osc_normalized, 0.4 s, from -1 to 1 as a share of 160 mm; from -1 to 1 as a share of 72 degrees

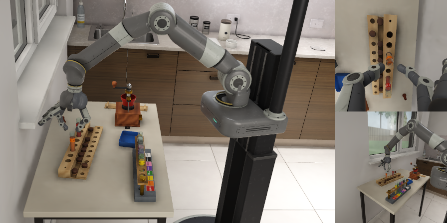R 695 -191 160, 7 -2 -100, 93 -35 7, 31, tips 0 -28 176, 30 124 157, 0 26 178, -30 124 157. Base. Camera 887 1380 1059, -33 -83 -45, -94 33 9

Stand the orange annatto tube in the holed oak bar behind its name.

[-0.004, 0.011, -0.148, 0.000, 0.000, 0.000, 0.70, 0.000, 0.029, 0.000, 0.000, 0.000, 0.000, 0.000, -0.030, 0.001, 0.000, 0.000, 0.000, 0.000, 0.000, 0.000]
